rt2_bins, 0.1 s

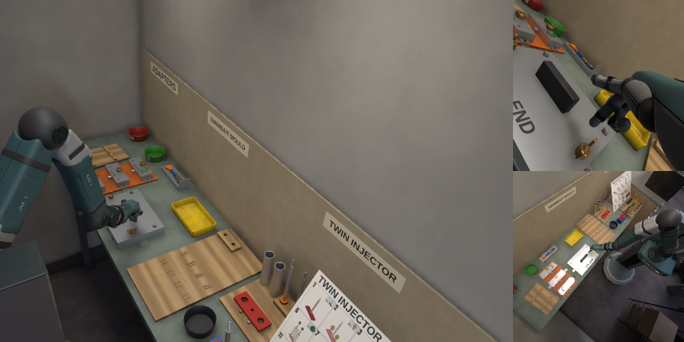R 333 -439 78, 20 -24 -95, 41 -86 30, 0, tips 51 87 90, 15 60 127, 6 44 75. Base. Camera -711 -75 1069, 63 -53 -57, -58 -81 12

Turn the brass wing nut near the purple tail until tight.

0 128 128 123 128 128 128 255 128 129 129 128 129 129 128 128 128 128 128 128
